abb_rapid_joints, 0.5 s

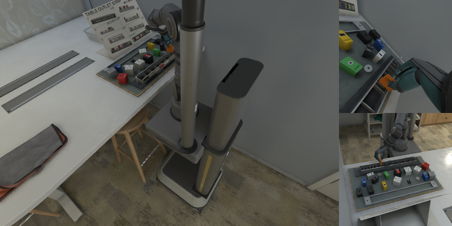R joints 44 -3 13 114 -38 54 77, 350 -275 1102, 1 0 -100, 0 -100 0, 5, tips 13 31 104, 18 48 105, 3 49 105. Torso joints 585. Base. Camera -245 470 1607, 42 -48 -77, -80 -60 -6
MoveAbsJ [44.3,-2.9,12.5,113.8,-38.2,54.0,77.2], vmax, fine, tool0;
g_MoveTo 5.4;
Set_thumb [12.9,30.5,104.2];
Set_index [18.4,48.1,105.0];
Set_middle [3.1,48.9,104.7];
Set_torso [584.7];
Set_base [0.0,0.0,0.0];

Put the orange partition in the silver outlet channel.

MoveAbsJ [44.2,-2.7,12.5,114.8,-38.9,53.2,78.3], vmax, fine, tool0;
g_MoveTo 0.0;
Set_thumb [14.7,44.5,99.2];
Set_index [16.9,39.2,101.3];
Set_middle [3.3,44.2,102.8];
